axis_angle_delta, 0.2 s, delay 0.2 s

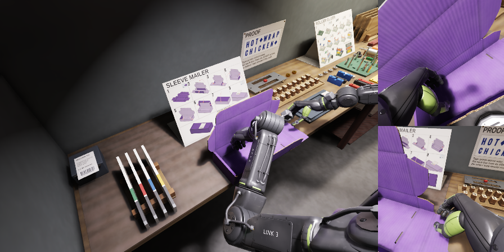R 465 -273 861, 6 54 -84, 100 -4 4, 21, tips 15 29 124, 21 65 125, 4 65 125, -13 65 122, -28 67 109. L 440 15 880, -15 -4 -99, -99 3 15, 45, tips 15 -17 124, 21 -77 125, 4 -77 125, -12 -78 122, -27 -80 109. Base. Camera 117 441 1495, 64 -34 -69, -52 -85 -7

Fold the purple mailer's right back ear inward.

right position: 0.1 -0.1 0.0; gripper: 2.1; thumb: 0.0 0.0 0.0; index: 0.0 0.0 0.0; middle: 0.0 0.0 0.0; ring: 0.0 0.0 0.0; little: 0.0 0.0 0.0
left position: -0.6 -4.2 -3.5; rotation: 0.02 1.00 -0.06 9.1; gripper: 4.4; thumb: 0.0 0.0 0.0; index: 0.0 0.0 0.0; middle: 0.0 0.0 0.0; ring: 0.0 0.0 0.0; little: 0.0 0.0 0.0
base: 0.0 0.0 0.0
